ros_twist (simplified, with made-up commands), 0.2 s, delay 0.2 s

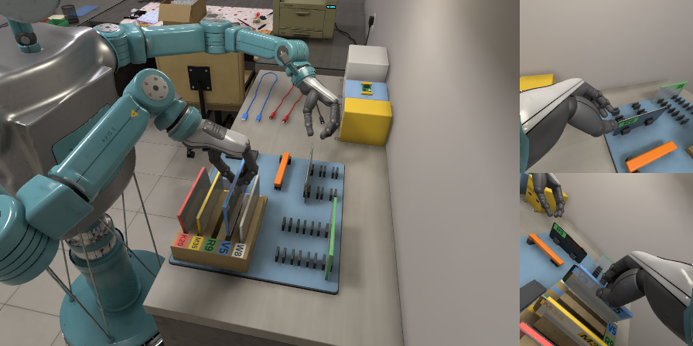R 548 -64 136, 13 5 -99, 97 18 14, 1, tips 17 39 122, 22 56 123, 5 55 121. L 659 200 95, 1 -71 -71, -100 -6 4, 16, tips 14 -32 124, 21 -62 125, 4 -62 125. Base. Camera 751 -537 586, -24 72 -65, 95 31 0

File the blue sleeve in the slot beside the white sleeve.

right_twist: {linear: {x: 0.005, y: -0.002, z: -0.017}, angular: {x: -0.02, y: 0.06, z: -0.01}}
right_gripper: {position: 0.000}
right_thumb: {thumb_x: 0.000, thumb_y: 0.000, thumb_z: 0.000}
right_index: {index_x: 0.000, index_y: 0.000, index_z: 0.000}
right_middle: {middle_x: 0.000, middle_y: 0.000, middle_z: 0.000}
left_twist: {linear: {x: 0.000, y: 0.000, z: 0.000}, angular: {x: 0.00, y: 0.00, z: 0.00}}
left_gripper: {position: 0.015}
left_thumb: {thumb_x: 0.000, thumb_y: 0.000, thumb_z: 0.000}
left_index: {index_x: 0.000, index_y: 0.000, index_z: 0.000}
left_middle: {middle_x: 0.000, middle_y: 0.000, middle_z: 0.000}
cmd_vel: {linear: {x: 0.000, y: 0.000}, angular: {z: 0.00}}
